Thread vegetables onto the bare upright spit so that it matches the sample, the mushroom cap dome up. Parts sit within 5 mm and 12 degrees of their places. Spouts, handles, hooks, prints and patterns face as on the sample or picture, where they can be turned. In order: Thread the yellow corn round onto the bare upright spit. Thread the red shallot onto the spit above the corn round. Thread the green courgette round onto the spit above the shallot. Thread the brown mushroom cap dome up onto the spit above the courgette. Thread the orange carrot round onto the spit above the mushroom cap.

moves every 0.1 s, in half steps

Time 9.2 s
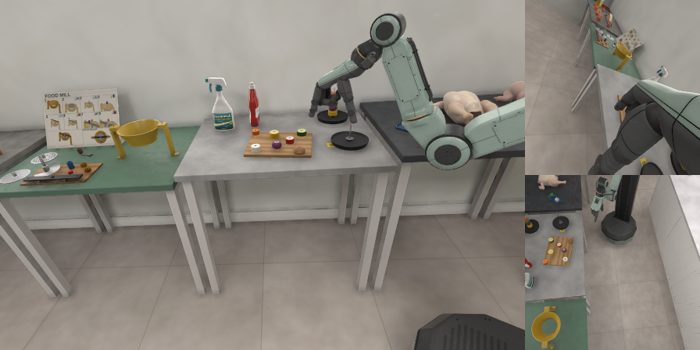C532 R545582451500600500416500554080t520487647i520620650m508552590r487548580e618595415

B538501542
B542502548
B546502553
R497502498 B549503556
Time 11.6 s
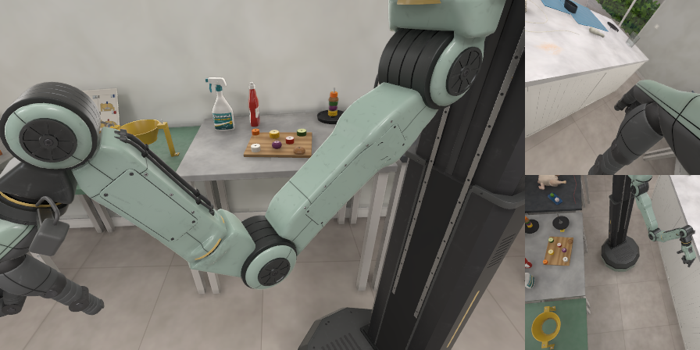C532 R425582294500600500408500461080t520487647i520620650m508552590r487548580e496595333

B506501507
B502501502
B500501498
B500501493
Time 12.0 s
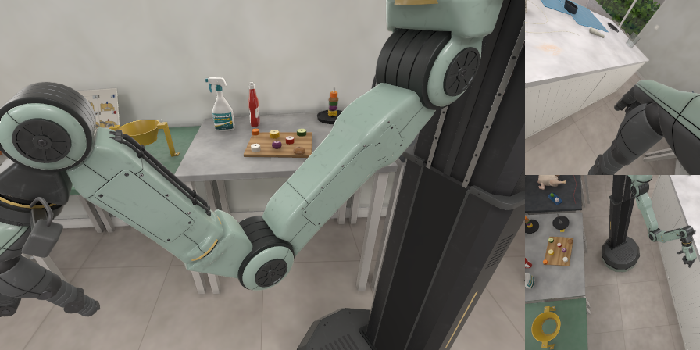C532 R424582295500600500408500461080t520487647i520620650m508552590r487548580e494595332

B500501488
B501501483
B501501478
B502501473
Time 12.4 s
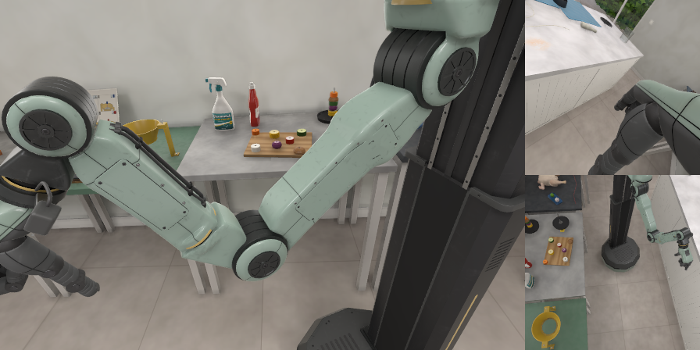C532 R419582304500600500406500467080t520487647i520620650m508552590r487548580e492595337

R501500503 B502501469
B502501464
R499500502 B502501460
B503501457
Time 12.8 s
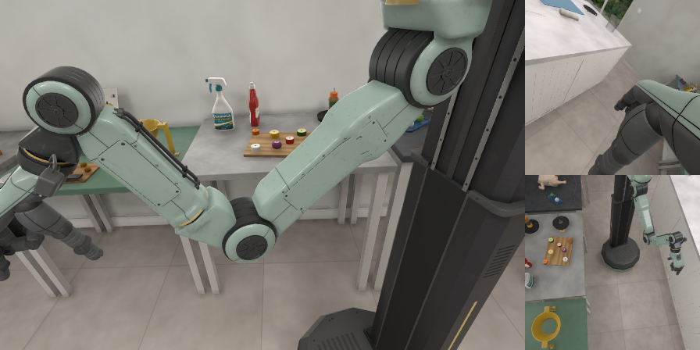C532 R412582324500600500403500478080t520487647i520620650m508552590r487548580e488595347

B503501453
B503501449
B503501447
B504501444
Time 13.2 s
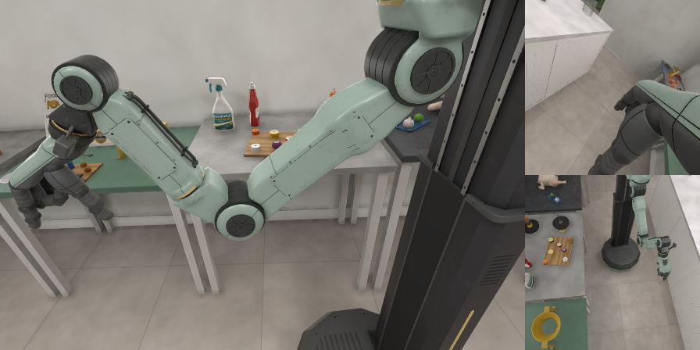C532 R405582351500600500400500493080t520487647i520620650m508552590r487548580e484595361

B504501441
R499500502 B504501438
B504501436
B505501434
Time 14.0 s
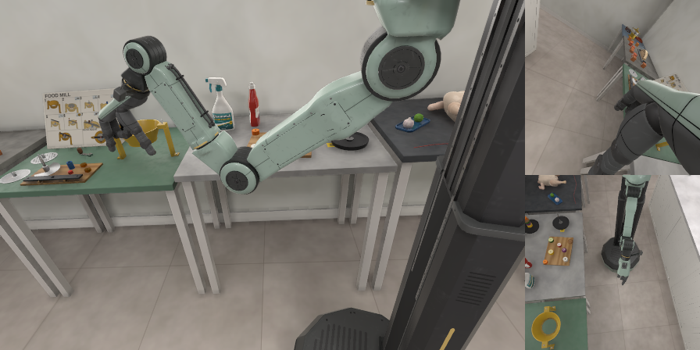C532 R407582423500600500406500533080t520487647i520620650m508552590r487548580e483595401

B505501429
B505501429
R500500500 B505501427
B505501428
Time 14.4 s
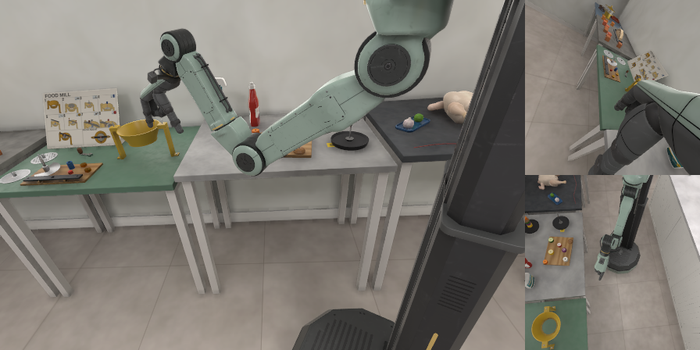C532 R419582459500600500415500552080t520487647i520620650m508552590r487548580e490595421

B505501429
B504501430
B504501431
B505501434
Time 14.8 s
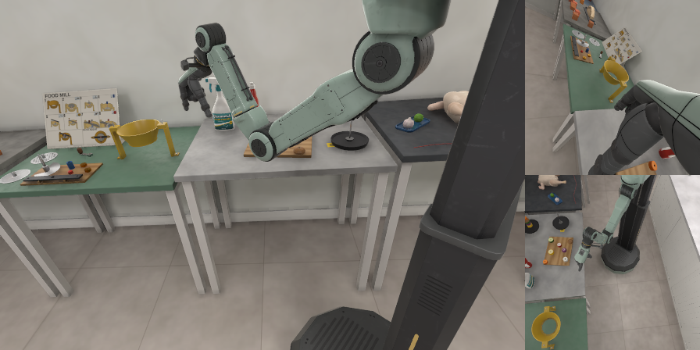C532 R440582491500600500427500569080t520487647i520620650m508552590r487548580e500595440

B505501436
B504501437
B504501440
B504501444
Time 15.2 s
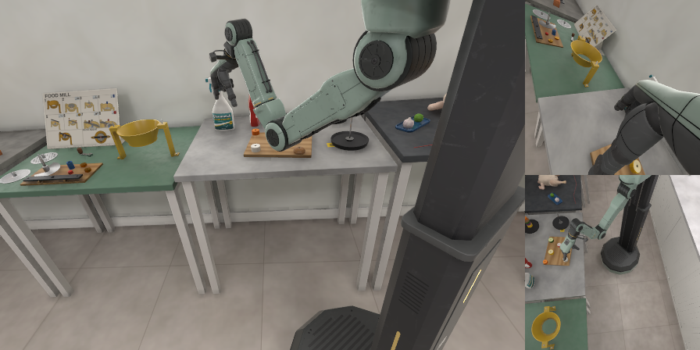C532 R462582515500600500441500581080t520487647i520620650m508552590r487548580e513595454

R499500497 B504501446
B504501449
R498500499 B504502452
B503502456
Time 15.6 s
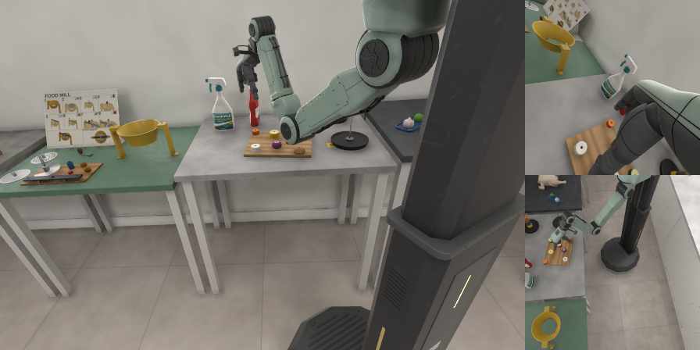C532 R484582532500600500454500589080t520487647i520620650m508552590r487548580e525595463

B503502460
B504502465
B504502469
R497500501 B503502473
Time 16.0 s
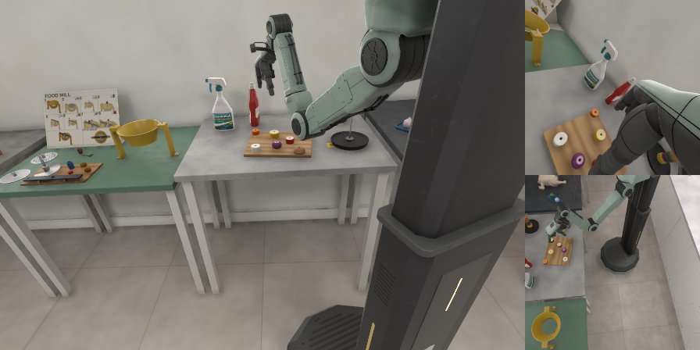C532 R500582541500600500464500593080t520487647i520620650m508552590r487548580e534595469

B502502477
B502502482
R498500496 B502502488
R497500498 B502502492
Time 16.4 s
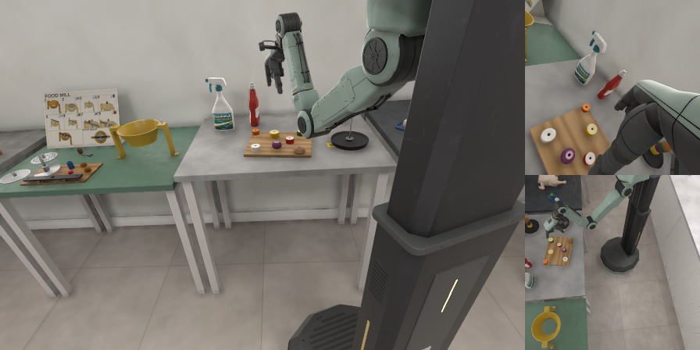C532 R508582545500600500469500595080t520487647i520620650m508552590r487548580e539595472

hold
hold
hold
R500502500i500501500 B500500500
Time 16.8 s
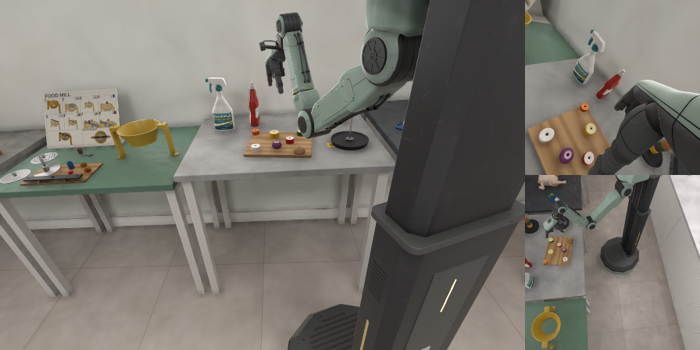C532 R509582545500600500469500595080t520487647i520620650m508552590r487548580e540595472

R499514509500502504500t500503501i500498500
R500530519499506509500t500507501i500494500
R503550533498512515500t500510501i500492500
R503568544497516519500t500510500i500491499
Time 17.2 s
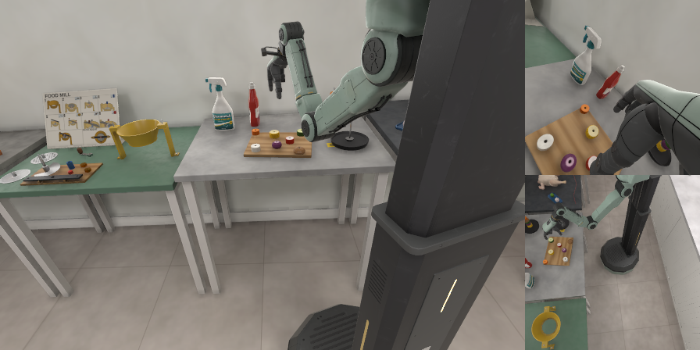C532 R508590551492600499475499597067t520496649i520612650m508552589r487548580e543598471

R500580552498516522500t500510500i500491500
R501586555498518525500t500510500i500490500
R501590555497520527500t500511500i500494500
R502592553498520525500t500510500i500495500
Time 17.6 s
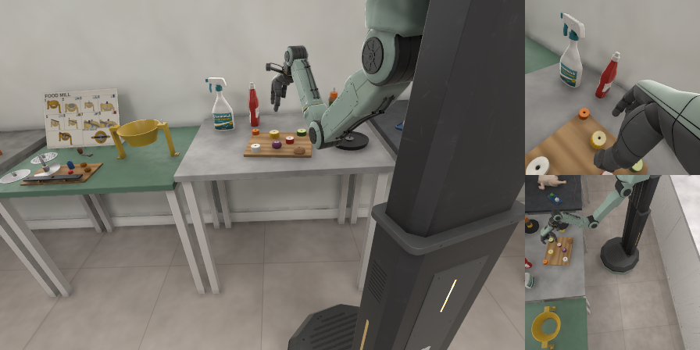C532 R507609563473596497489500599048t520509649i520601650m508552589r487548580e549604467

R501594548499518523500t500504500i500497500
R499594542501516522500t500503500
R501590532500512514500t500505500i500493500m500500499r500500499
R499580521501508510500t499500500i500499500m500500501r500501500
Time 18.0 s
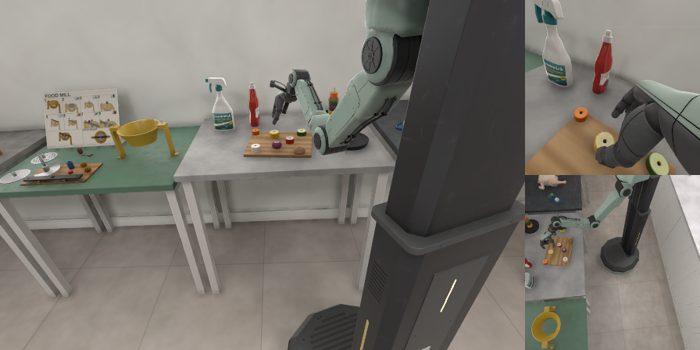C532 R507629571461592499499501600040t520515649i520595650m508552589r487548579e552608463

R501560510t499500500i500501500m500500501
R501536503t500499500
R500516500
Rr500499500
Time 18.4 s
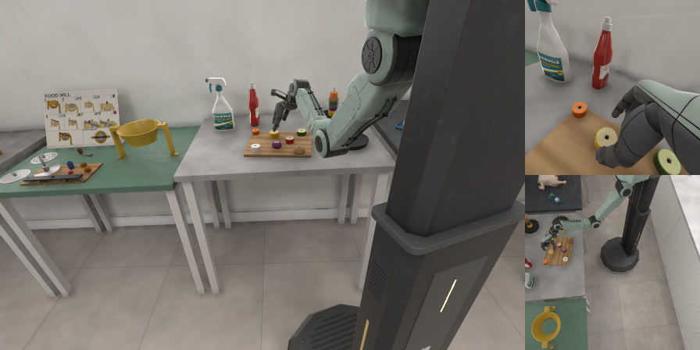C532 R507636572459591500500500600042t519514649i520598650m508552590r487549580e553610461

hold
hold
R499512502
R499524502t500501500i500499500
R498534499t500504500i500496500m500500499r500500499
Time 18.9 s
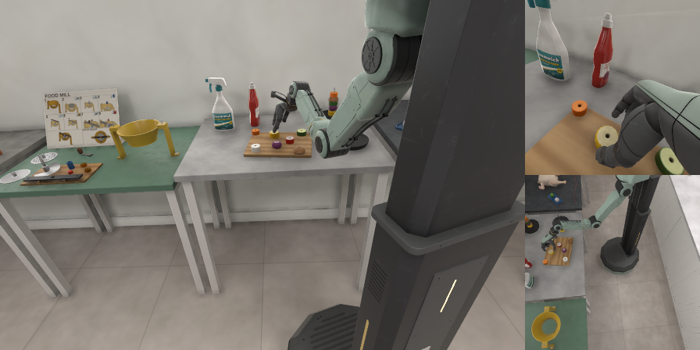C532 R506639572460591500500500600042t520514649i520598650m508552590r487548580e553610461

R498538499t500501500i500499500r500501500
R500532500t500504500i500497500
R500520500502502501500t500506500i500494500r500500501
R500512500t500509500i500491500
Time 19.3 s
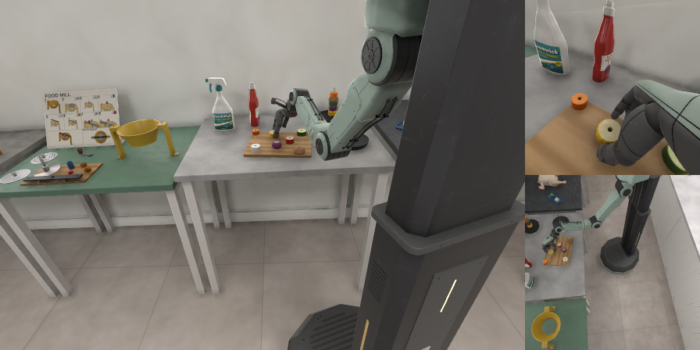C532 R506646572459591500500500600035t520519649i520593650m508552589r487549580e553611459

Rt500511500i500489500
Rt500506500i500493500
Rt501510498i502488498m500500499r500500498
R500498500t502523494i504475493m500500496r500500496
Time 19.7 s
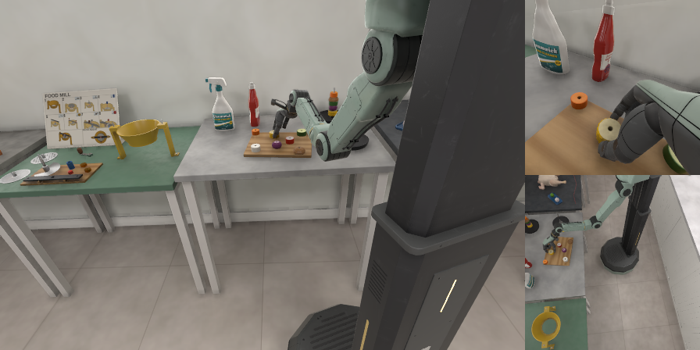C532 R506646572459591501501500600027t520524649i520587650m508552588r487548579e553611459

R500484500t503534490i505466489
R503464499m500500496r500500496
R517442496t503536489i505466489m500500496r500500497
R534428491t503535489m500500496r500500497
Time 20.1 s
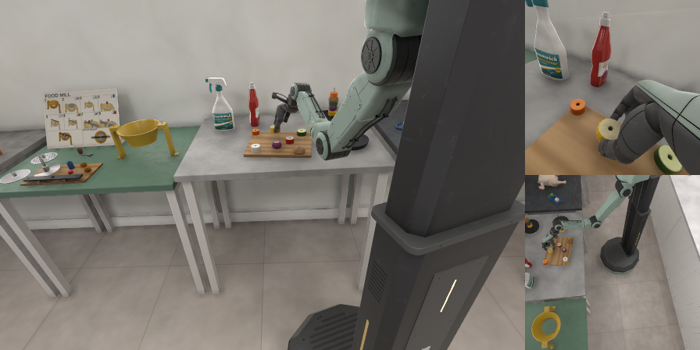C532 R509637571459591501501499600024t520526648i520585650m508552583r487548574e554611460

R559432485m500500496r500500497
R581446480
R593454476m500500496r500501497
R594458474497498501500
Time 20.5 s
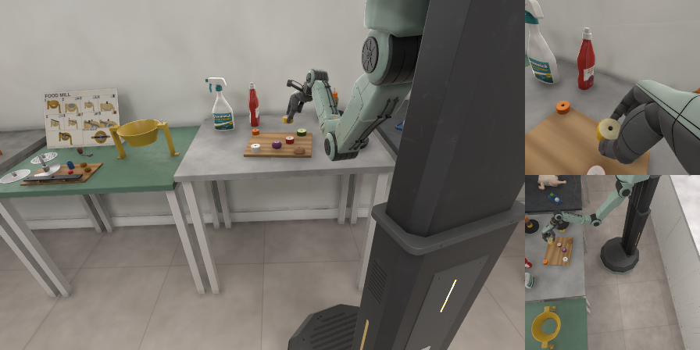C532 R526625567459591501501499600023t520527648i520586650m508552578r487549570e561612459

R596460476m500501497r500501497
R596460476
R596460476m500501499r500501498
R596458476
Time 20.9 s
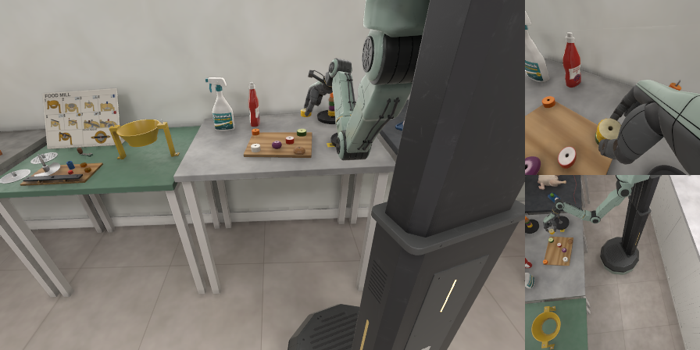C532 R547616562459591501501500600024t520527648i520586650m508554576r487550568e570613459

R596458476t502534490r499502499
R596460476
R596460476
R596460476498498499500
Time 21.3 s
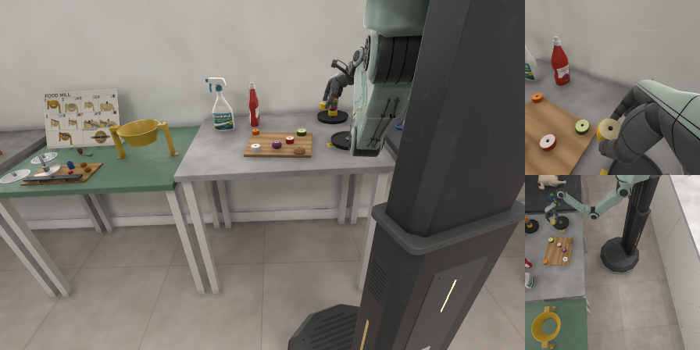C532 R568607557459591500500500600024t520526648i520585650m508554576r486552567e580611460

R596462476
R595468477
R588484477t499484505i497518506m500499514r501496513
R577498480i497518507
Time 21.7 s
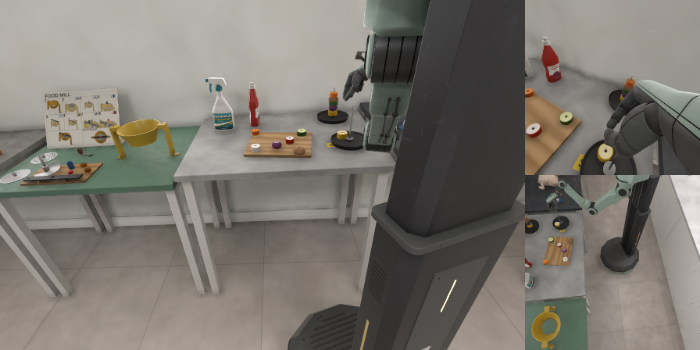C532 R588602552459591500500500600000t520542646i522570647m508552584r487548575e592608461

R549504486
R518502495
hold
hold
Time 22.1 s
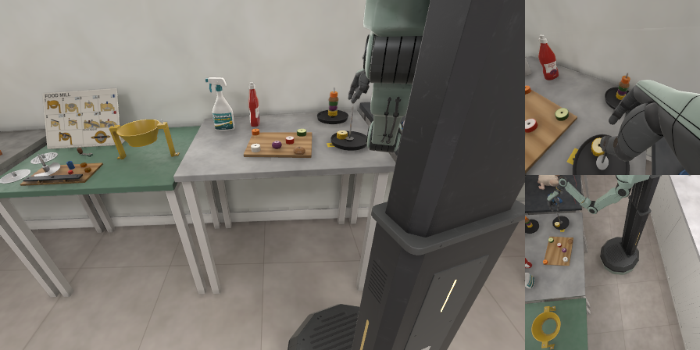C532 R593602551459591500500500600015t520532648i520580650m508553589r487548580e595607460

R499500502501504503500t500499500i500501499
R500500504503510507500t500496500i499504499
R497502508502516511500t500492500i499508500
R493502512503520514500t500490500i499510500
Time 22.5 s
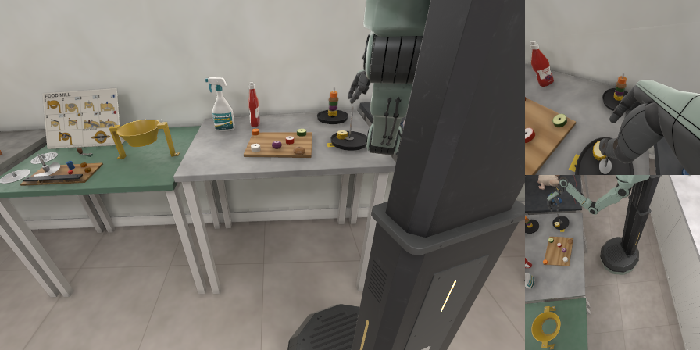C532 R592603553454588505509499600024t520526648i520586650m508553589r487548580e594609459

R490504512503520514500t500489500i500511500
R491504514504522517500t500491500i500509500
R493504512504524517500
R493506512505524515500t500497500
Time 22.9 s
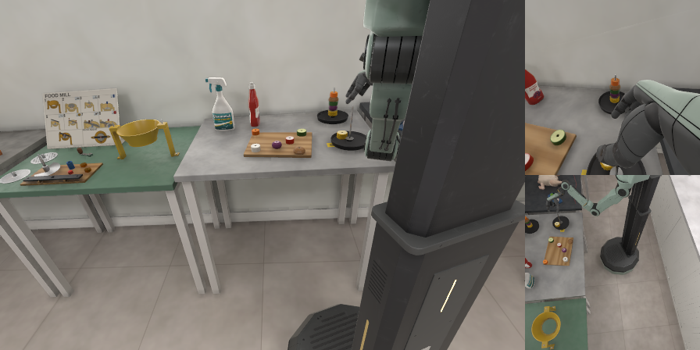C532 R590603556445582516526499597039t519516648i520596650m508553589r487548580e592612455

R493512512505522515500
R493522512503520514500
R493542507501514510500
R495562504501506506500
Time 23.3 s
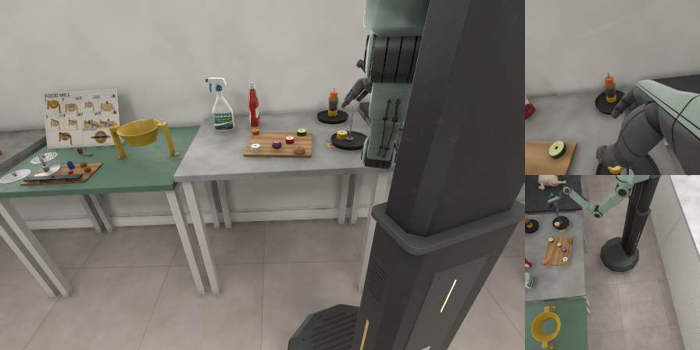C532 R588610558440577524538501593040t520516648i520596650m508553589r487548580e589616450

R499570502
R500572500
R501570498
R501570498
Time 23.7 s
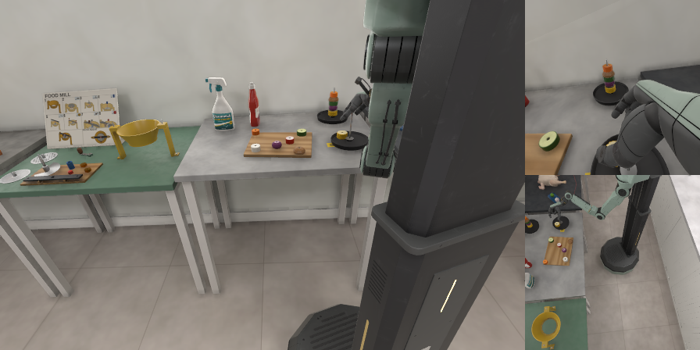C532 R588626558440576524538500593040t520516648i520596650m508553589r487548580e586621443

R500570500
R500564500
R498550499
R498532499
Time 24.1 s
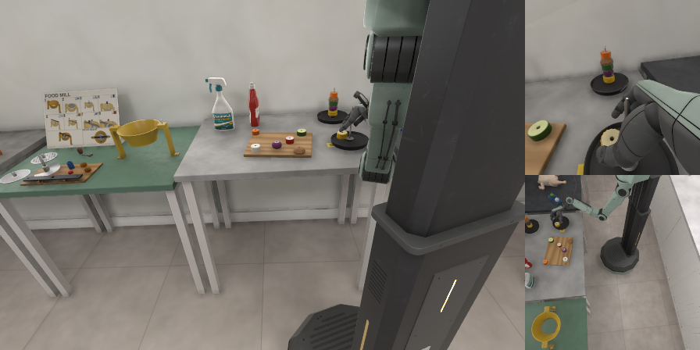C532 R588639558440576524538500593040t520516648i520596650m508553589r487548580e584623439

R498516499
hold
hold
hold
R503516499
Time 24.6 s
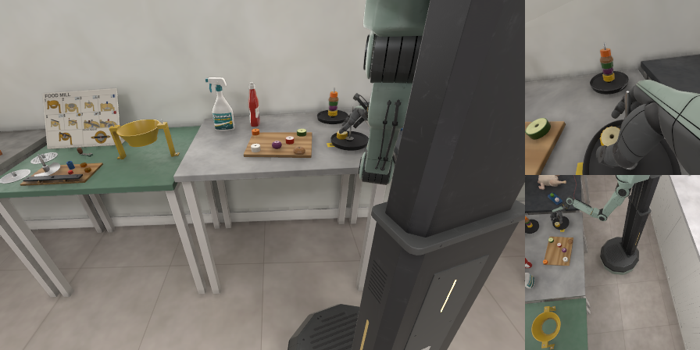C532 R588640558440576524538500593040t520516648i520596650m508553589r487548580e584623438

R503532499t500503500i500498500
R502536501t500506500i500495500
R502528501t500509500i500492500
R500516500t500510500i500490500
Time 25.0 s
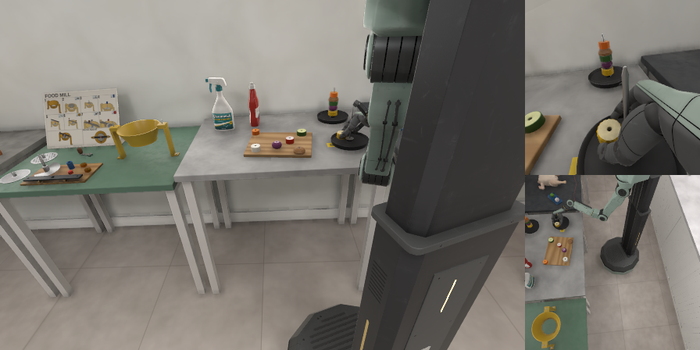C532 R588647558440576524538500593031t520522649i520591650m508553589r487548580e584624437

Rt500505500i500489500
Rt500509498i501489498m500500499r500501498
Rt501523495i503477494m500500496r500500496
R500500500t502535490i505468489
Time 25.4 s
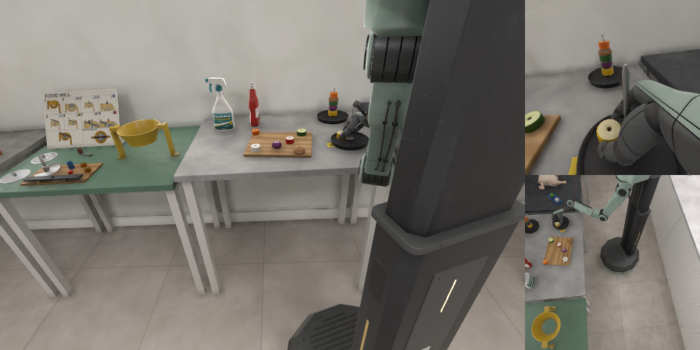C532 R588647558440576524538500593027t520524648i520587650m508553587r487548577e584624437

R500488500i505469491m500500496r500500496
R497470501t503536490i506467490m500500496r500500497
R497448501i505467490m500500496r500500497
R499432502t504534490m500500496r500501497
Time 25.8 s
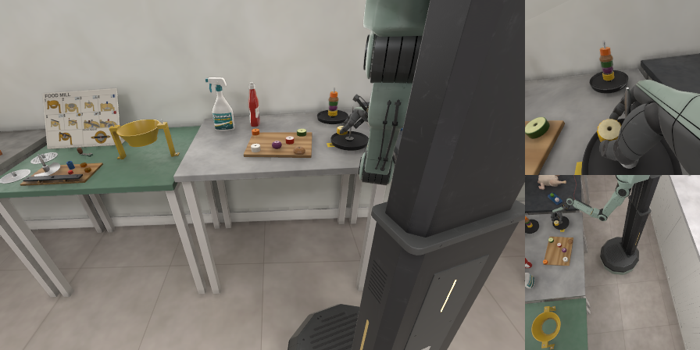C532 R588639559440576524538500592025t518526648i520587650m508553582r487548573e584623438

R499422502
R500418500t505533490m500500496r500501497
R500416500
R500418500m500501497r500501497
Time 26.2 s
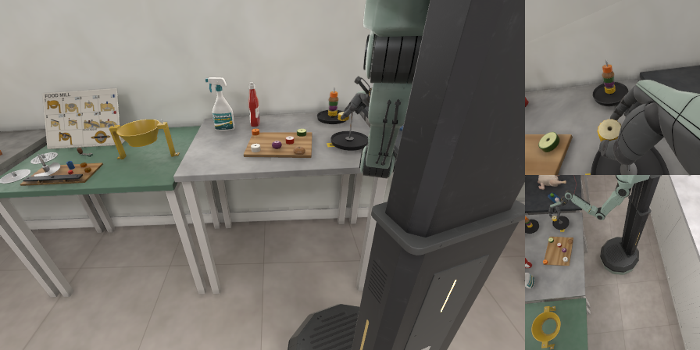C532 R588621559440576525538500592025t519526648i519587650m508553577r487550569e586621443

R500416500500500500500
R501418498
R505428492r499502499
R515442484
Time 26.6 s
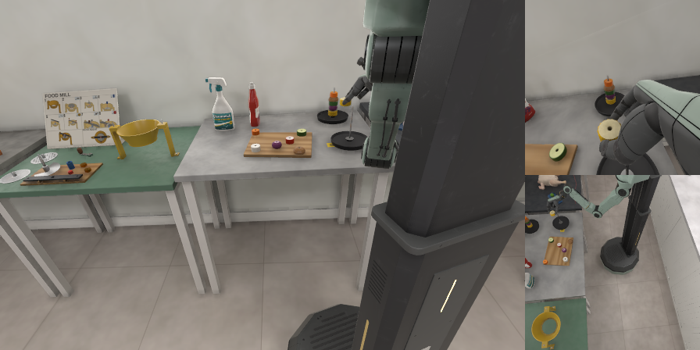C532 R589604557441577525539500592025t519526648i519587650m508554576r486552567e589616450

R524470473
R527494465
R525508468
R518506478
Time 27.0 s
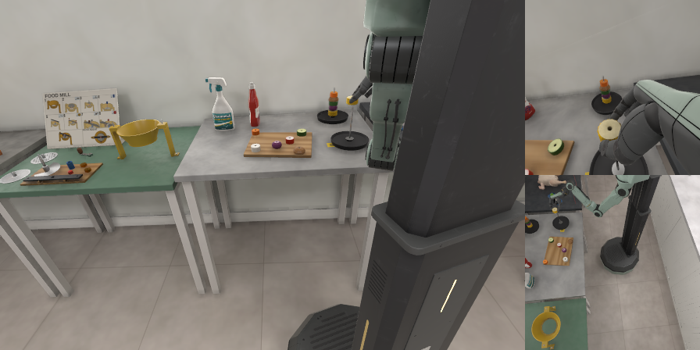C532 R595603551441576525538500592025t519526648i519587650m508554576r486552567e592617448

R509504489
hold
hold
hold
R498504499
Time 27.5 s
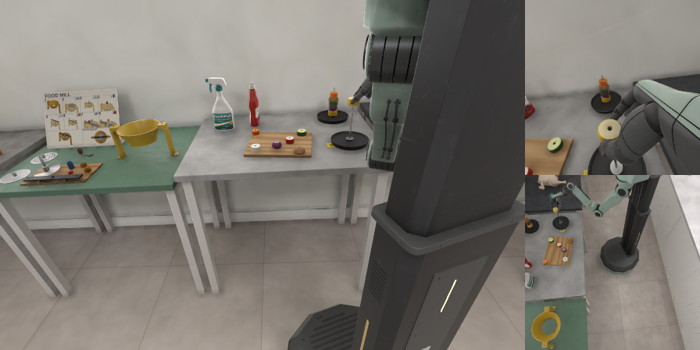C532 R595603550440576525538500592025t519526648i519587650m508554576r486552567e592617447

R498508496
R498512496
R498516499
R500520500
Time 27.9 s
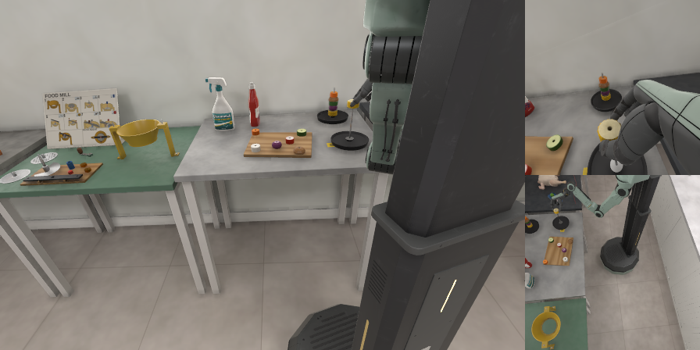C532 R595606550440577524538500592025t519526648i519587650m508554576r486552567e591618445

R500522500
R500528500
R499536502
R499540502
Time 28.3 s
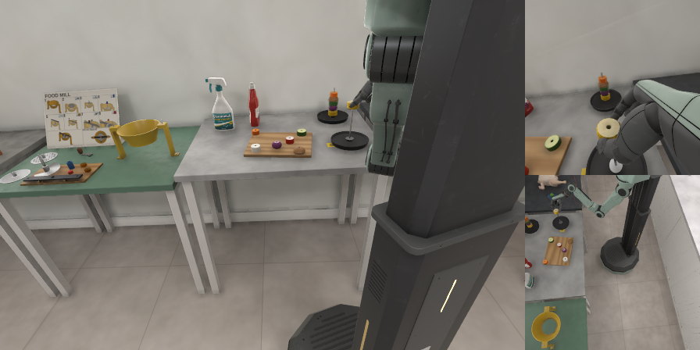C532 R595608550440576526538498592025t525527648i519587650m508554576r486552567e591619444

R497542501
R494540501
hold
hold
hold
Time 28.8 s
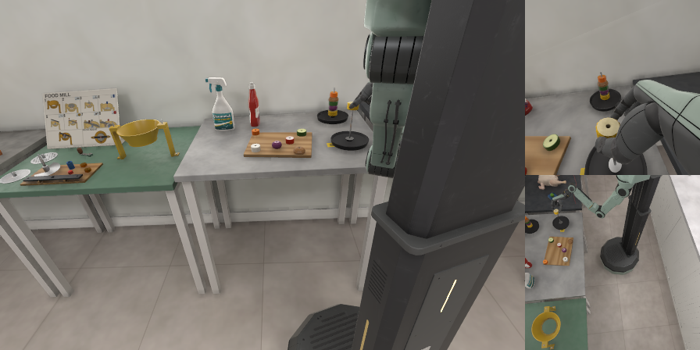C532 R596610549440576526538498592024t528527648i519587650m508554576r486552567e590620443

R493534500502500497500
R491538499509500494500
R491546499
R493554500
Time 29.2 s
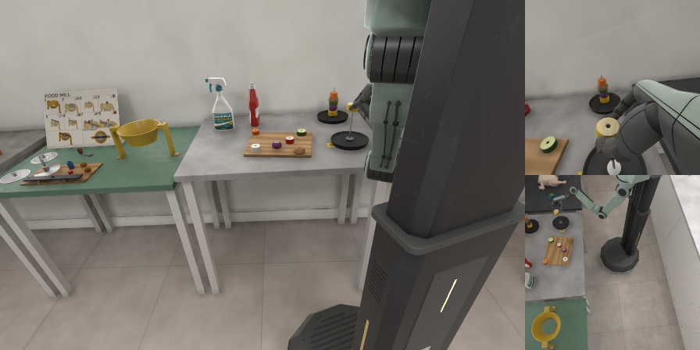C532 R596611549443576532539491592024t528528648i519588650m508554576r486552567e589622439

R493552503
hold
hold
hold
R493544503
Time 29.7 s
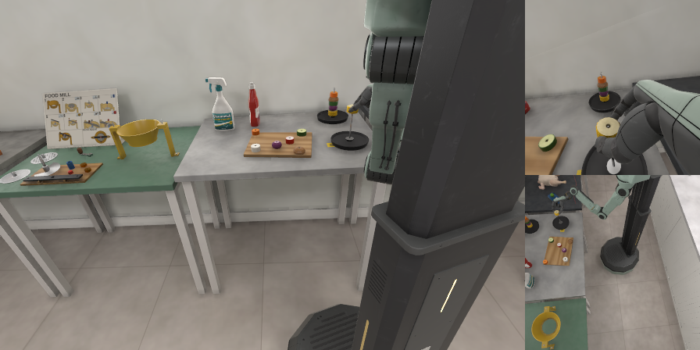C532 R596613549442576531538491592024t528528648i519588650m508554576r486552567e588623438

R493560503
R493580503
R493596503
R493606503
